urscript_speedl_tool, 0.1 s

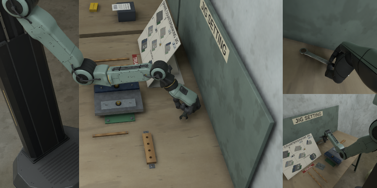R 211 1197 1113, 6 100 -1, 93 -6 -37, 3, tips 22 40 129, 24 71 130, 8 53 82, -14 49 73. Base. Camera 1223, 0 70 72, 100 0 0

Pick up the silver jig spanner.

speedl(in_tool([-0.050, -0.022, -0.004, -0.01, 0.00, 0.63]), a=5)
rq_move(255)
set_thumb([0.000, 0.000, 0.000])
set_index([0.000, 0.000, 0.000])
set_middle([0.000, 0.000, -0.015])
set_ring([0.000, 0.006, -0.010])
set_base([0.000, 0.000, 0.00])
